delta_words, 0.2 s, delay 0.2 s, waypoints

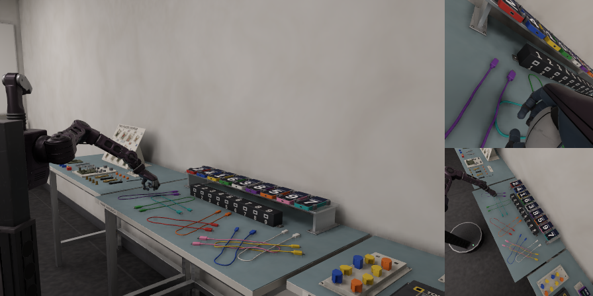R -354 531 1811, 0 100 0, 100 0 7, 8, tips 14 25 91, 15 55 92, 5 37 62, -8 34 56, -18 33 50. Base. Camera 569, 0 17 99, 100 -1 0

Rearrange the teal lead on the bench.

R down 11 near 1 tipaway 0 open 1t500500500i500500500m500500500r500499499l500500499 B500500500
